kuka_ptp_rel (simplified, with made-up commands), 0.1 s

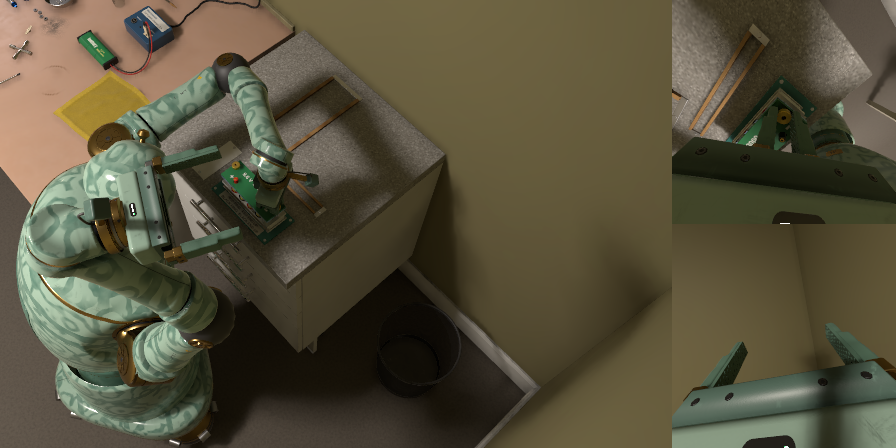R joints 169 11 -17 70 99 -165 -90, 349 -235 745, 99 3 10, 3 -100 -2, 110. L joints 118 28 -79 115 -122 125 11, 469 83 88, 1 0 -100, -56 -83 -1, 19. Torso joints 124. Base. Camera 349 -674 1508, 15 42 -89, 96 -26 4

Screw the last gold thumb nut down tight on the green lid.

R: PTP_REL {A1 -0.01, A2 -0.04, A3 0.01, A4 -0.01, A5 -0.05, A6 0.02, A7 -0.02}
L: PTP_REL {A1 1.20, A2 0.46, A3 -1.30, A4 0.41, A5 1.69, A6 -2.30, A7 -11.55}
L: GRIP(10.5)
